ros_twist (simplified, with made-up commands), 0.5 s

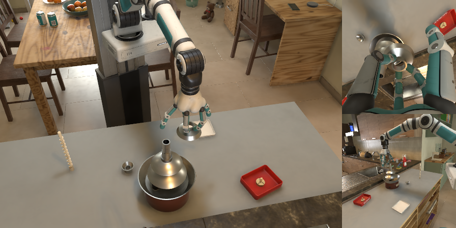R 745 -88 340, 4 0 -100, 98 -18 4, 31, tips 0 -23 146, 89 -29 145, 14 19 147, -14 19 146, -89 -29 145. Base. Camera 1384 -542 1096, -64 38 -67, 51 86 0

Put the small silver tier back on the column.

twist: {linear: {x: 0.004, y: -0.177, z: 0.048}, angular: {x: 0.01, y: 0.00, z: -0.11}}
gripper: {position: 0.016}
thumb: {thumb_x: 0.000, thumb_y: 0.000, thumb_z: 0.000}
index: {index_x: 0.000, index_y: 0.000, index_z: 0.000}
middle: {middle_x: 0.000, middle_y: 0.000, middle_z: 0.000}
ring: {ring_x: 0.000, ring_y: 0.000, ring_z: 0.000}
little: {little_x: 0.000, little_y: 0.000, little_z: 0.000}
cmd_vel: {linear: {x: 0.000, y: 0.000}, angular: {z: 0.000}}
